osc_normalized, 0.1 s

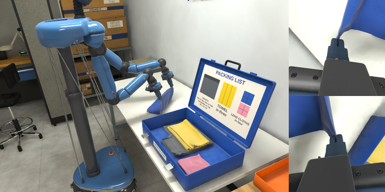R 495 -204 155, 32 -18 -93, 65 -68 35, 2. L 691 -27 155, 31 -17 -93, -65 68 -34, 2. Base. Camera -82 -1482 850, 30 85 -43, 93 -36 -7

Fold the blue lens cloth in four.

[-0.003, 0.006, -0.014, 0.001, 0.014, 0.000, 1.00, -0.005, 0.005, -0.014, 0.000, 0.000, 0.000, 0.92, 0.000, 0.000, 0.000]
